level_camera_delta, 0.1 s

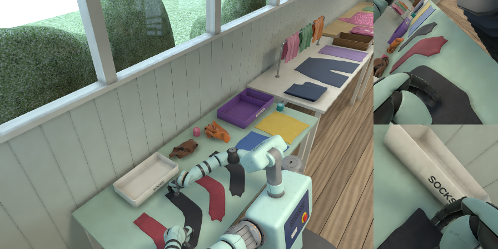R -133 1240 1030, 0 100 1, -72 0 70, 40, tips 12 13 104, 18 65 105, 4 66 105. L -52 1243 740, 1 100 1, -40 1 -92, 40, tips 13 -13 104, 18 -65 105, 4 -65 105. Base. Camera 1267, -3 59 80, 100 5 0

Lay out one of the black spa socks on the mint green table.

R501509501500500500501t500500500i500500500m500500500 L500508500500500500501t499500500i500500500m500500500
